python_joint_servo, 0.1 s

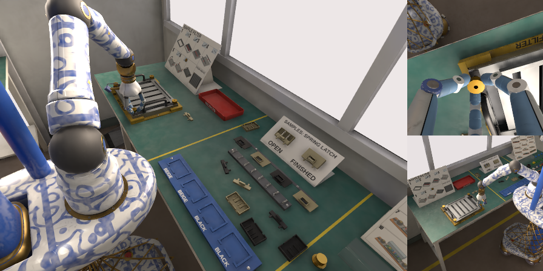R joints -75 46 -20 93 21 44 5, 309 448 58, 1 1 -100, 75 66 1, 20, tips 0 -17 146, 16 9 146, -16 9 146. Torso joints 592. Base. Camera 80 -443 677, 44 61 -66, 84 -54 6
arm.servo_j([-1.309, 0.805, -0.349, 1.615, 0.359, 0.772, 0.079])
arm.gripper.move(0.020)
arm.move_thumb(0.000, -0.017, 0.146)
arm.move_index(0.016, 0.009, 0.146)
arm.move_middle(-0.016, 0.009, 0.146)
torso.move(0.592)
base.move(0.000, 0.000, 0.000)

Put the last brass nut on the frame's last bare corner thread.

arm.servo_j([-1.307, 0.810, -0.347, 1.614, 0.361, 0.768, 0.079])
arm.gripper.move(0.005)
arm.move_thumb(0.000, -0.006, 0.141)
arm.move_index(0.001, 0.003, 0.139)
arm.move_middle(0.000, 0.000, 0.138)
